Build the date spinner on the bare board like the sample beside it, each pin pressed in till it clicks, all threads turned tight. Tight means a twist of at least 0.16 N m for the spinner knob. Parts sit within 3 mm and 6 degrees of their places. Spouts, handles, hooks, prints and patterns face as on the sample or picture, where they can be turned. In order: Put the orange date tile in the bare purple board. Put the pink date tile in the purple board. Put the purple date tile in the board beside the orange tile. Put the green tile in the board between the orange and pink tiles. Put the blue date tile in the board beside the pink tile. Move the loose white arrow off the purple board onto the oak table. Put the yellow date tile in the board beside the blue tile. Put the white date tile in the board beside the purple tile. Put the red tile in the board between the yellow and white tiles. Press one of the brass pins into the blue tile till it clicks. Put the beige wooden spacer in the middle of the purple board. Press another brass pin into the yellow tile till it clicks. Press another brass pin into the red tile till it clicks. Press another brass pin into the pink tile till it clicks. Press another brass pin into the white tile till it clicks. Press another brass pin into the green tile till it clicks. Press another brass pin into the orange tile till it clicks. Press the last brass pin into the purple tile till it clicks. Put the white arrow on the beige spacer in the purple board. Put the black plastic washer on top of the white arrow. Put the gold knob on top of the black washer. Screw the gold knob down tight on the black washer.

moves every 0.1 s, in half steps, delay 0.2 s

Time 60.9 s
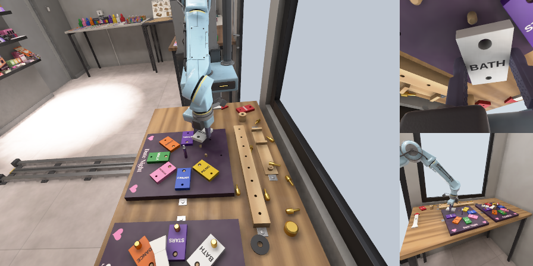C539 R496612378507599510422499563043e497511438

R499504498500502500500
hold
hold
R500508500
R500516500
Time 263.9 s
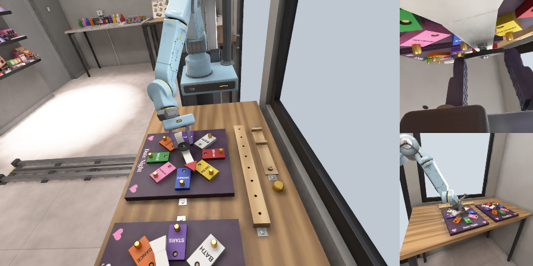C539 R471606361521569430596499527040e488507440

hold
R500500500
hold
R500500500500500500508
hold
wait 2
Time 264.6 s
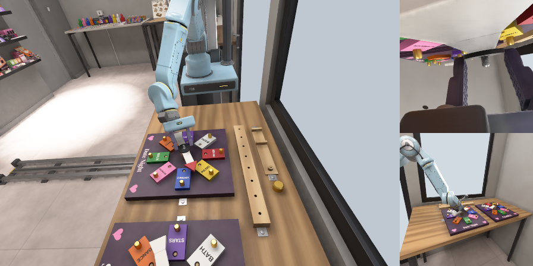C539 R471608361521569430596499527044e488508439

hold
hold
R500486500
R502472499501496502500
R513470495506482503500
R529478490512470505500
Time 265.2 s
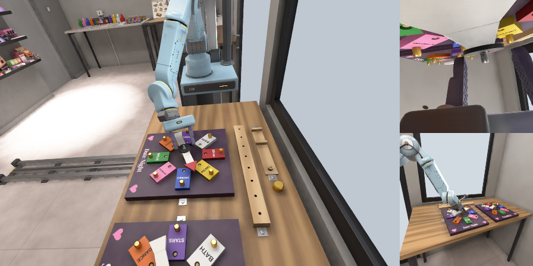C539 R471605361521569431596499529048e488506441

R533482488516464507492e511506496
R543488487518454511500e546526483
R552500487521444516500e560546473
R556506489522440518500e555554471
R561506486523432524500e542558472
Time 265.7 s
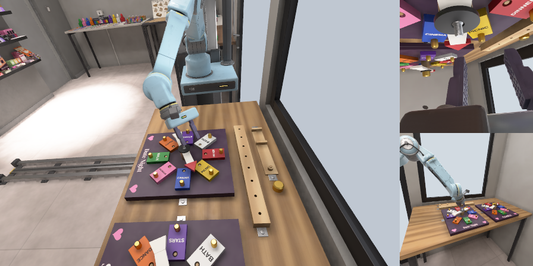C539 R480601358536579450581500559040e491507440

R565506484519426530500e528560473
R566504483514420533500e526564474
R566502483511420535500
R565502481506418538500
R568504482498412540500
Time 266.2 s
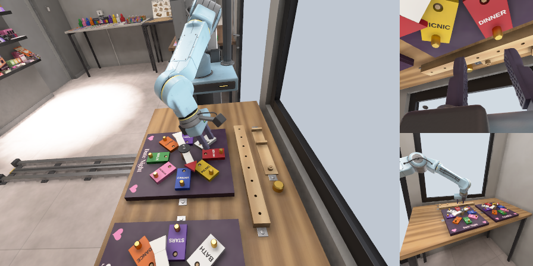C539 R497602354533594492525500597040e502523432

R568502482491410542500
R568500482485412538500
R570500477479412535500
R573498466472410532500
R579498453466410526500
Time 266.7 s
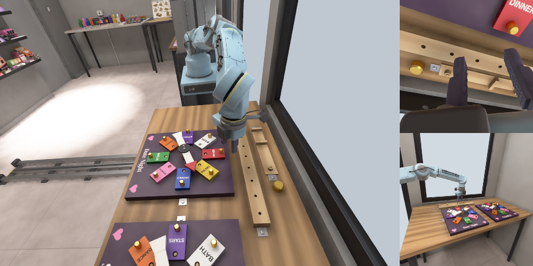C539 R516602348497600498444500583040e514538430

R581498445462412519500
R583500444460412514500
R583506448459414505500
R573516459463426500500
R554542469470444496500
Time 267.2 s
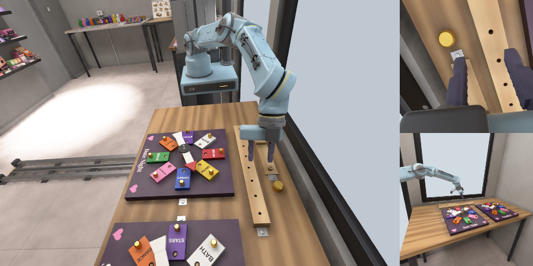C539 R538602335495591459401499510040e527537434

R532564484484468495500
R514558492493486495500
R503542498
R499520498499500498500
hold
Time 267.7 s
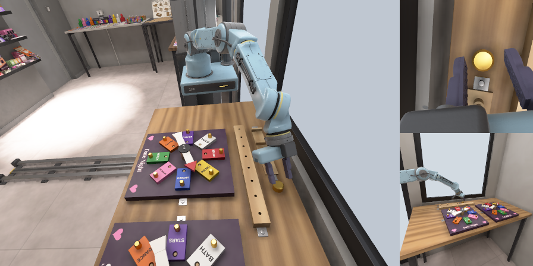C539 R549614329515582445404500473040e524542431

hold
R498498501
hold
hold
R500508500
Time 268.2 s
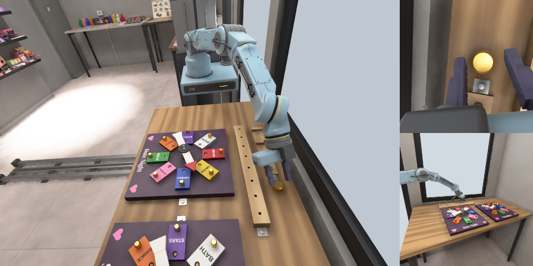C539 R549616329515582445404500473040e523544431

R500516500
R498524501
R498528501
R497526499
R497518499
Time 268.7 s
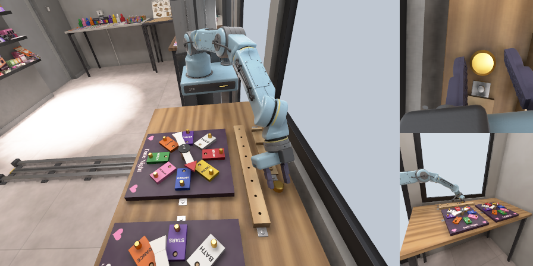C539 R549620329515582445404500473040e523545431

R497508499
R500504500
hold
R500500500500500500478
hold
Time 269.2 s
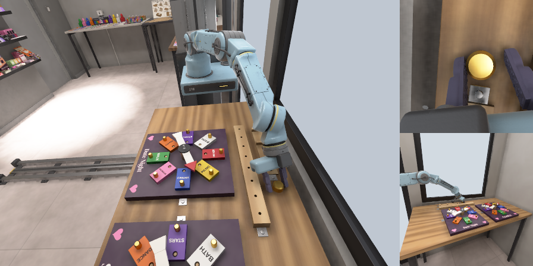C539 R548623329515582445404500473040e523548430

hold
hold
hold
hold
hold
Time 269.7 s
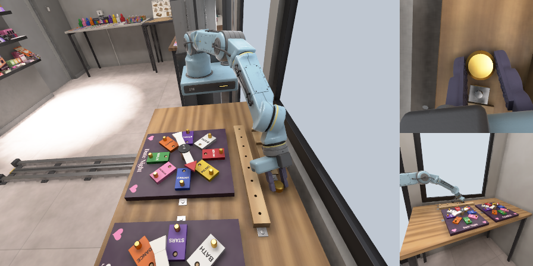C539 R548623329515582445404500473029e523548430

hold
R500486500
R500468500
R500446500
R495436503500498500500
R481430511501490502500
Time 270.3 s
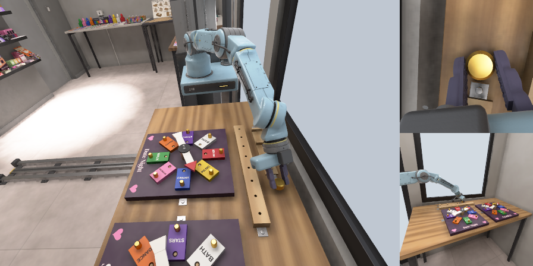C539 R548619329515582445404500473029e523546430

R460434518501480502500
R433452531500466500500
R412474543500454500500
R404486550502448499500
R403490553502446499500
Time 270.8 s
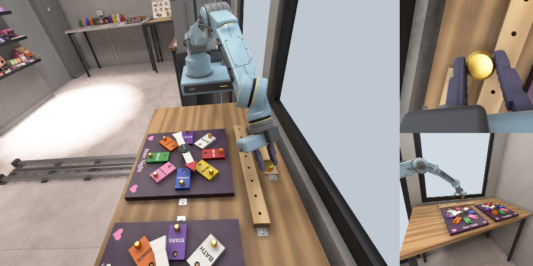C539 R534603336528582451413499450029e503523432

R399492553499446498500e362482512
R395494555499444498500e371494516
R395492555502444499500e382506519
R397494554502446499500
R397494554500446500500
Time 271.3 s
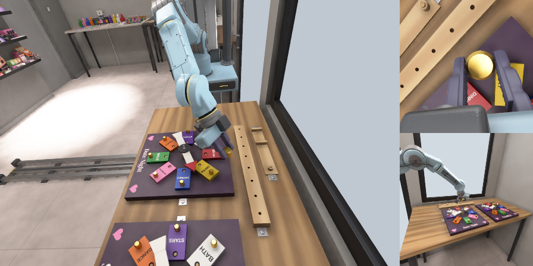C539 R510600349547582469445500416029e473519435

R397496554500446500500
R404500550502452499500
R415506544502458499500
R443514530502470499500
R468520516502484499500
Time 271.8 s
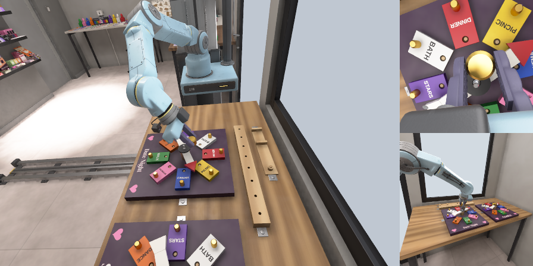C539 R483599364557582494490500401029e449522441

R489514504501494502500
R497506502
R500502500500500500500
hold
hold
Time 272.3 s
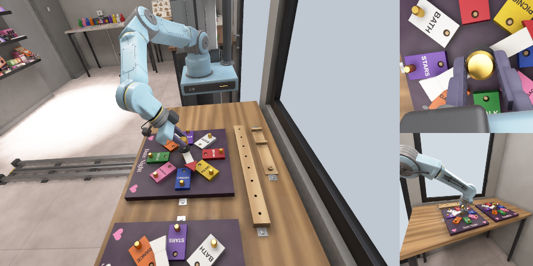C539 R477602367557582501501501400029e445526441

R499502498
R497508499
R497512499
R499512498499500498500
R499510498
